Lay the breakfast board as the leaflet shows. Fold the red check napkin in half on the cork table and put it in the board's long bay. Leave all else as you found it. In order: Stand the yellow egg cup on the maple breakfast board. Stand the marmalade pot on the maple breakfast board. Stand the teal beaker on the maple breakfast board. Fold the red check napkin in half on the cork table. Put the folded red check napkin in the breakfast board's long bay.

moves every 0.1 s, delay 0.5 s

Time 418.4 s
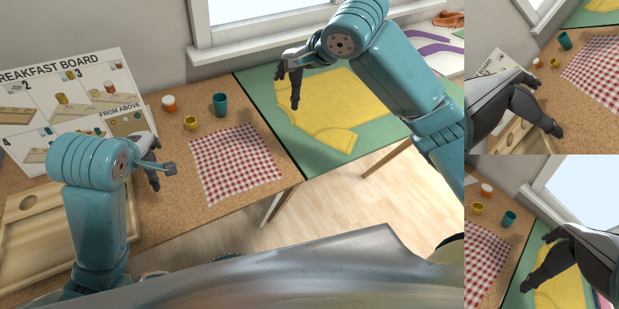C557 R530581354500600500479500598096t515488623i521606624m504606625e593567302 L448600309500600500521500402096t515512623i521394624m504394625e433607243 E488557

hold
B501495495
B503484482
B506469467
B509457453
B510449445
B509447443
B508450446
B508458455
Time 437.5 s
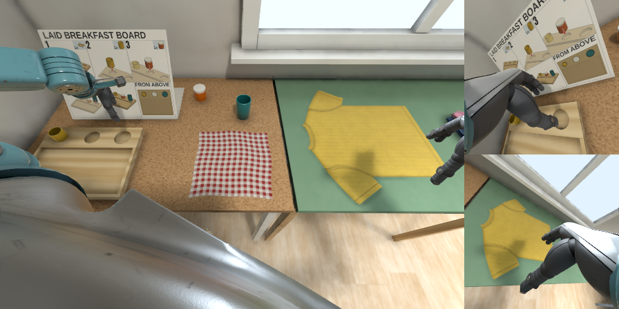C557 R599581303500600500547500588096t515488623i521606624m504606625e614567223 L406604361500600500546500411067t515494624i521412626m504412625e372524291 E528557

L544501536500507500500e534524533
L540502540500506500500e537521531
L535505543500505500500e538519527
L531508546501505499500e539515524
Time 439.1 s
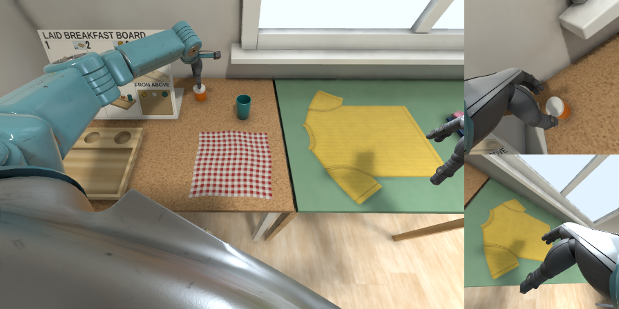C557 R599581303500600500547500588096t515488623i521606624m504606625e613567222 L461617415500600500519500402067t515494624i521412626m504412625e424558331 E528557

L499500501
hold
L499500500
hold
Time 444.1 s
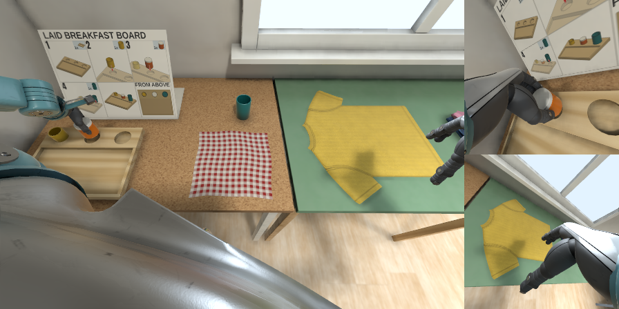C557 R599581303500600500547500588096t515488623i521606624m504606625e614567222 L371621357500600500565500424040t515480624i521425626m504426625e372521289 E528557

hold
Lt501477495i499517496
L501500500
hold
hold
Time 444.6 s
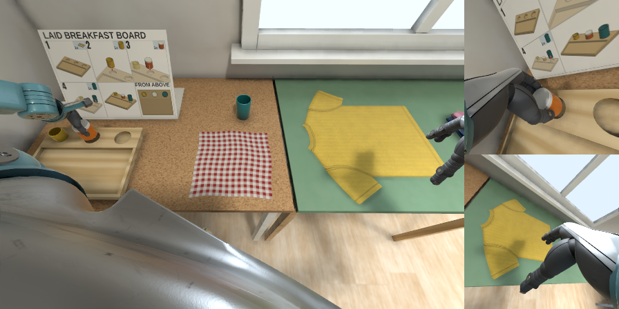C557 R599581303500600500547500588096t515488623i521606624m504606625e614567222 L369622357500600500565500424040t515480624i521425625m504426625e372522290 E528557

hold
L500502499502500500500
L500505498503500500500
L501508498
L501510500501500499500
L500510501
L500509500
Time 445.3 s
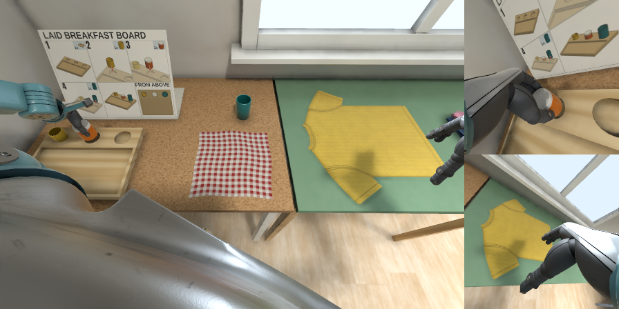C557 R599581303500600500547500588096t515488623i521606624m504606625e614567222 L369623357500600500565500424040t515481624i521426625m504427625e372522290 E528557

hold
L500502500
L500500500
hold
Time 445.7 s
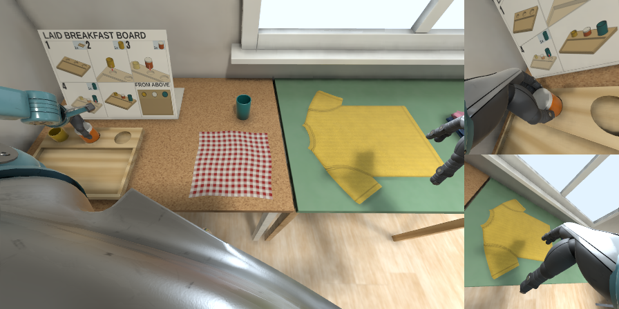C557 R599581303500600500547500588096t515488623i521606624m504606625e614567222 L369626357500600503565502424040t515481624i521426625m504427625e372524290 E528557

Lt502482496i500513497m501506498
Lt500494499i500504499m500502499
Lt500501500i500499500m500499500
Lt500501500m500499500
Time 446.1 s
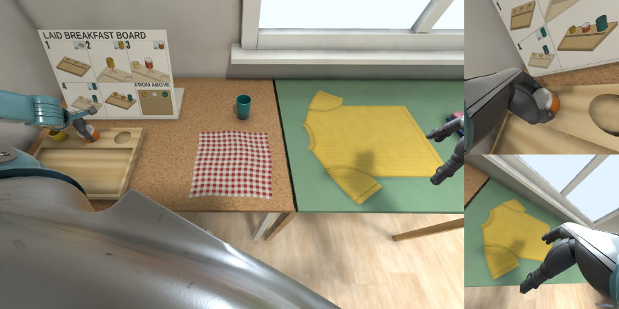C557 R599581303500600500547500588096t515488623i521606624m504606625e614567222 L369628357501600503566502424040t515481624i521426625m504427625e372525291 E528557

Lt500502500i500498500m500498500
Lt500502500i500498500m500498500
Lt500506500i500495500m500495500
Lt500504500
Li500498500
Lt501500500
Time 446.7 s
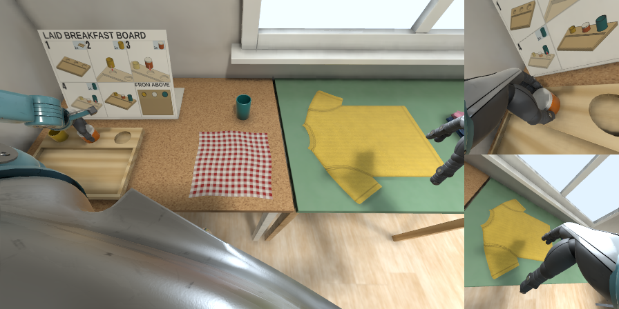C557 R599581303500600500547500588096t515488623i521606624m504606625e614567222 L369628357501600503565502424045t515483624i521423625m504424625e372525291 E528557

Lt501502500i500498500m500497500
L500494500t500504500i500496500m500495500
L500486500t500504500
L500477500
L502472501t500502500i500498500m500498500
L511476503500501500500t500507500i500493500m500494500
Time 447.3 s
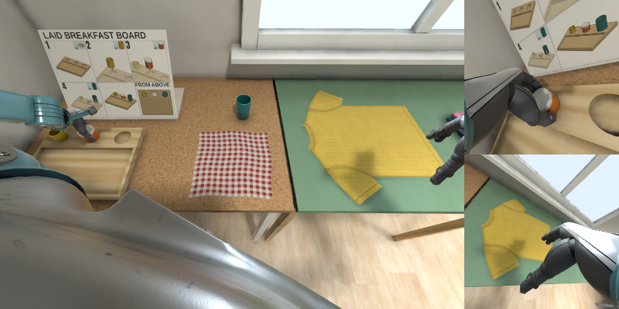C557 R599581303500600500547500588096t515488623i521606624m504606625e614567222 L369628357501600503565502424053t515487624i521419625m504419625e372525291 E528557

L522484506i500494500
L535490511500502500500
L547493514500503500500
L553494514499503500500
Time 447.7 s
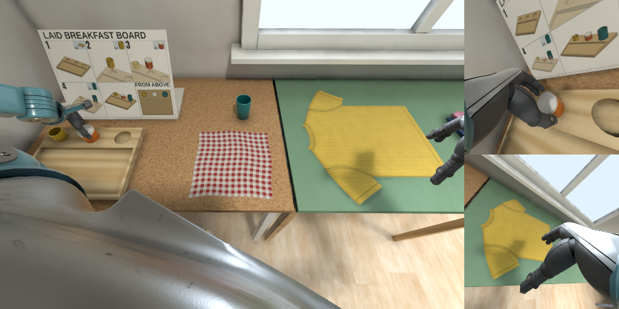C557 R599581303500600500547500588096t515488623i521606624m504606625e614567222 L369621357501600503565502424061t515491624i521415625m504415625e372522289 E528557

L555495514499503500500
L555496514500503500500
L555497514500504500500
L555498513500504500500
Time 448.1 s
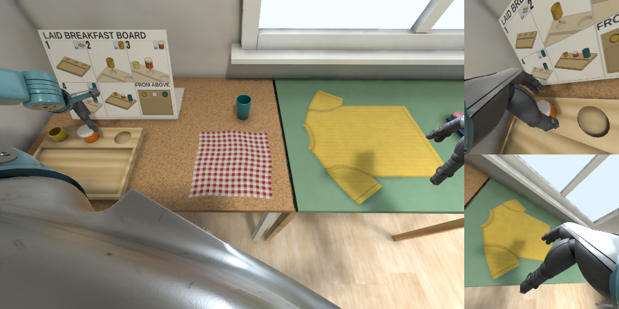C557 R599581303500600500547500588096t515488623i521606624m504606625e614567222 L381615360501600503564502423073t515497624i521409625m504409625e372519288 E528557

L555498513500504500500
L555498513500504500500
L555499513499504500500
L555499513499504500500
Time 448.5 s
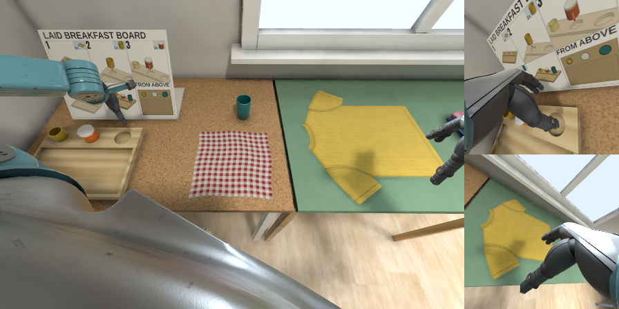C557 R599581303500600500547500588096t515488623i521606624m504606625e614567222 L401613365500600502561502421074t515498624i521409625m504409625e374528296 E528557

L555499513500504500500e536527528
L556499512500503500500e540523527
L556500512500503500500e543520525
L555500512500504500500
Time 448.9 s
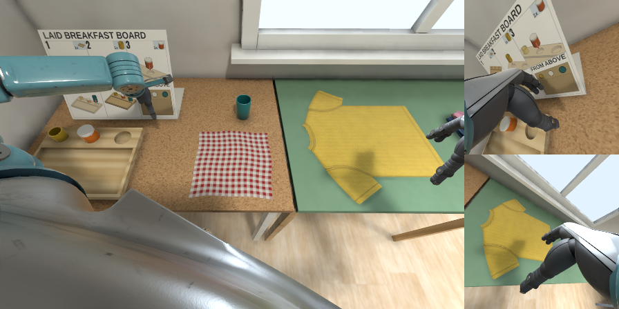C557 R599581303500600500547500588096t515488623i521606624m504606625e614567222 L428612372500600502555501417074t515498624i521409625m504409625e381543307 E528557

L555500512500504500500
L555500512500503500500
L555500513500503500500
L555500513
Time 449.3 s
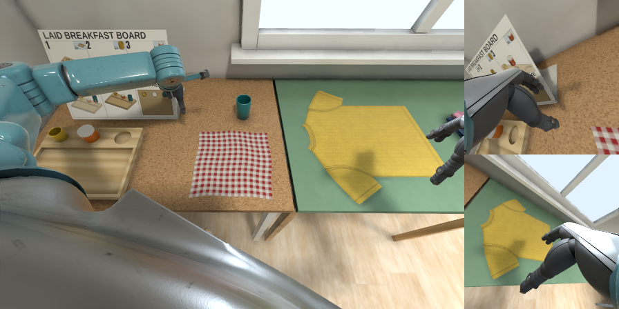C557 R599581303500600500547500588096t515488623i521606624m504606625e614567222 L452611377500600501551501414074t515498624i521409625m504409625e397555319 E528557

L555501512500502500500
L552502512500502500500e552498506
L547503511e548495503
L534503509501501500500
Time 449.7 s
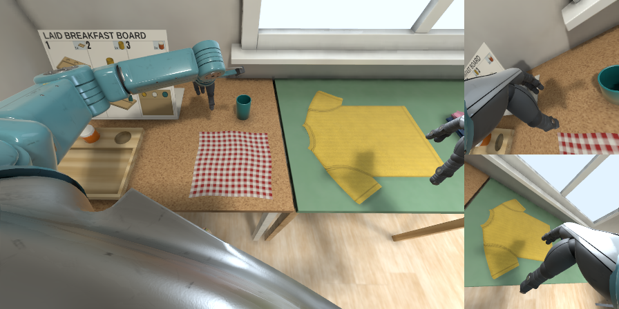C557 R599581303500600500547500588096t515488623i521606624m504606625e614567222 L475611382500600500547500412074t515498624i521409625m504409625e417562328 E528557

L521503506
L509502502
hold
hold
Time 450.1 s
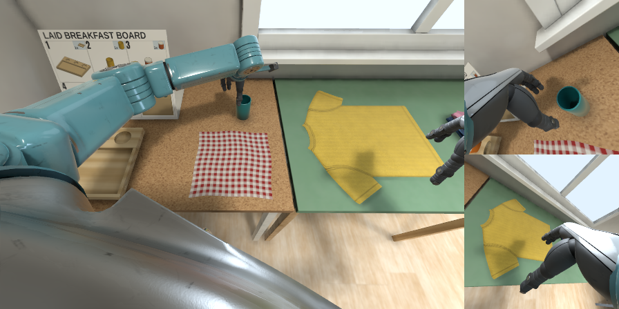C557 R599581303500600500547500588096t515488623i521606624m504606625e613567222 L498612387499600499544500410074t515498624i521409625m504409625e441563332 E528557

hold
hold
L500507501t500497500i500503500m500503500
L500514501t500495500i500505500m500505500
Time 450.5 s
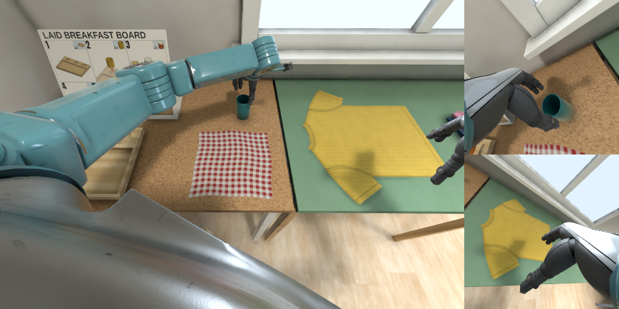C557 R599581303500600500547500588096t515488623i521606624m504606625e614567222 L506613389499600500544500410074t515498624i521409625m504409625e452562332 E528557

L500523500t500495500i500505500
L499528500i500502500m500501500
L499526500t501489500i500506500m500503500
L500518500t500496500i500505500m500505500
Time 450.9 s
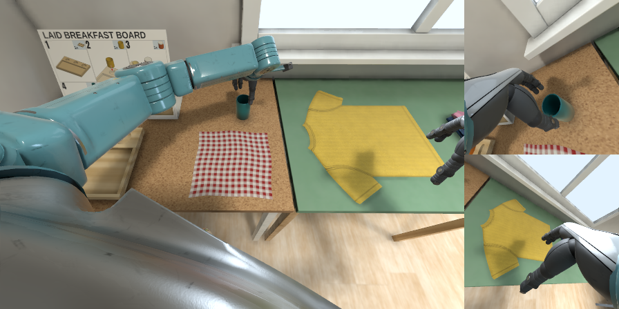C557 R599581303500600500547500588096t515488623i521606624m504606625e614567222 L506613389500600500544501410074t515498624i521409625m504409625e452562332 E528557

L500510500t500496500i500505500
Lt500497500i500505500m500505500
Li500505500m500505500
Lt500501500i500499500m500505500
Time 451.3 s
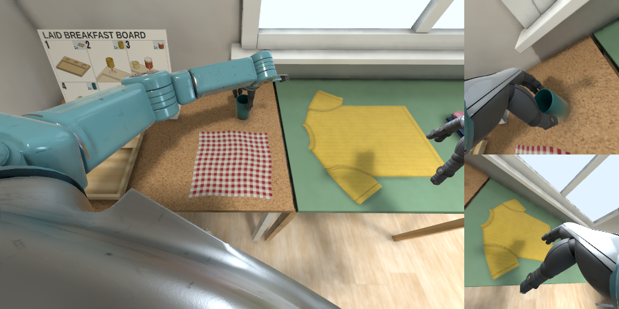C557 R599581303500600500547500588096t515488623i521606624m504606625e614567222 L505623390499600500544500410064t515492624i521414625m504414625e453565330 E528557

Li500499500m500505500
Lt500491499i500506499m500502499
L500499500t501481498i499512499m501504499
L500495500t501474495i499516497m501506498
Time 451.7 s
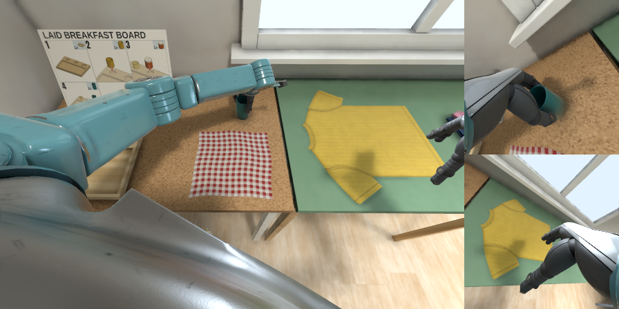C557 R599581303500600500547500588096t515488623i521606624m504606625e614567222 L505626390500600500544500410052t515487625i521420626m504420625e454567329 E528557

L498490499m500507498
L489489496t502475495i499517497m500509498
L479492494
L465495490e459500502
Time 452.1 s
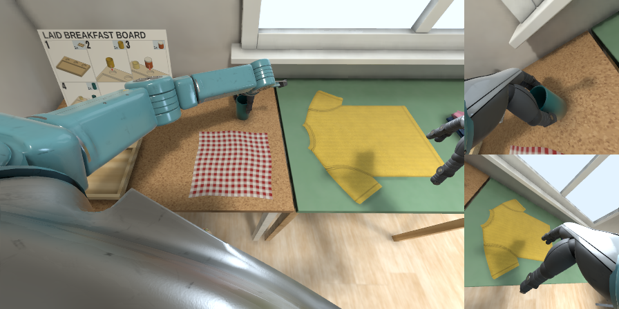C557 R599581303500600500547500588096t515488623i521606624m504606625e614567222 L505626390500600500544500410050t515487624i521422625m504422625e454567329 E528557

L454496486499499500500e449499500
L448496483499498500500e444498496
L447497483500498500500e445496493
L446496483500498500500
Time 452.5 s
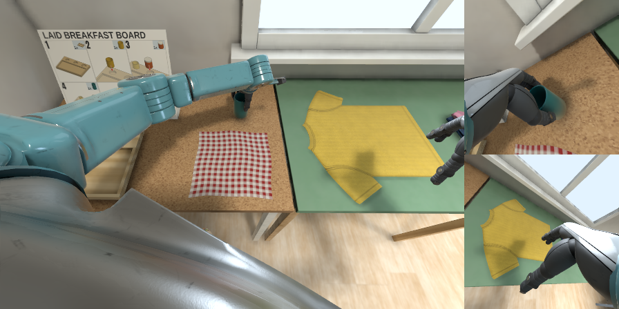C557 R599581303500600500547500588096t515488623i521606624m504606625e613567222 L502623389500600501544501410048t515485624i521422625m504422625e451567330 E528557

L445495484499498500500
L446495484499498500500
L446495484499497500500
L446494484
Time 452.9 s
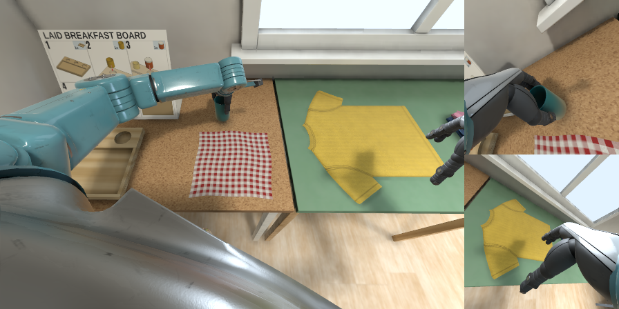C557 R599581303500600500547500588096t515488623i521606624m504606625e614567222 L483621383500600500545500411048t515485624i521422625m504422625e431567329 E528557

L446494484500498500500
L446494484500497500500
L446494484
L447494485500498501500
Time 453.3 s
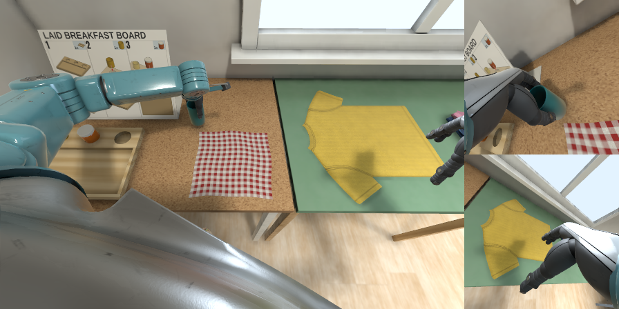C557 R599581303500600500547500588096t515488623i521606624m504606625e614567222 L460619375500600500548500412048t515485624i521422625m504422625e408563324 E528557

L446494484500498501500
L446495484499497500500
L447496484
L451500486500498500500
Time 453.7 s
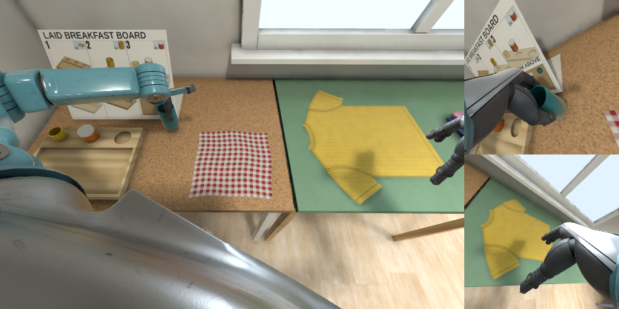C557 R599581303500600500547500588096t515488623i521606624m504606625e614567222 L437617369500600501551500414048t515485624i521422625m504422625e389552313 E528557

L457504488e493476481
L470508491e495488487
L482508495
L491505498
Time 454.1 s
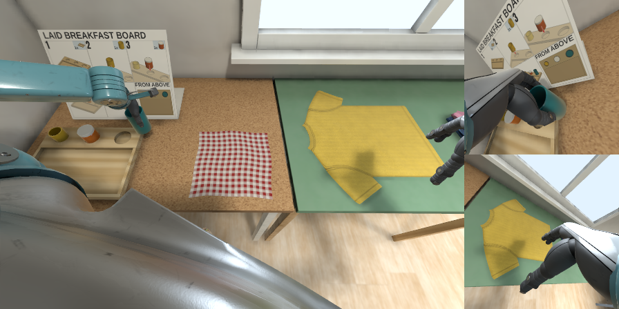C557 R599581303500600500547500588096t515488623i521606624m504606625e614567222 L414615362500600500554500416048t515485624i521422625m504422625e377535301 E528557

hold
hold
hold
L501505500
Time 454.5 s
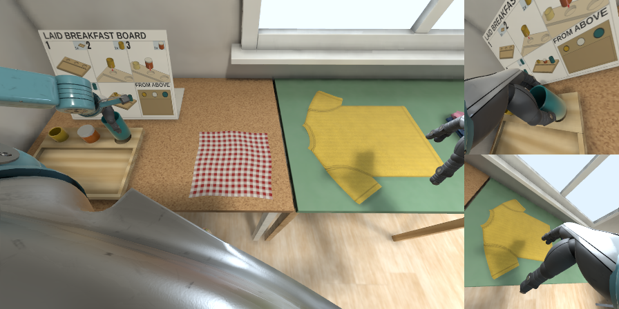C557 R599581303500600500547500588096t515488623i521606624m504606625e614567222 L398617357500600500554500416048t515485624i521422625m504422625e373524293 E528557

L501509500
L500511500
L500511501
L500510501
L500508500
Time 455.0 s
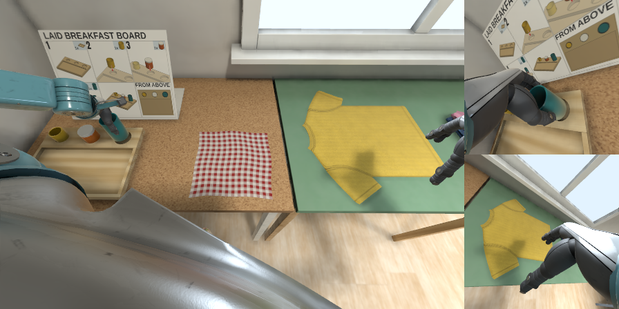C557 R599581303500600500547500588096t515488623i521606624m504606625e614567222 L396618357500600500555500416048t515485624i521422625m504422625e373524293 E528557

L500505500
hold
hold
hold
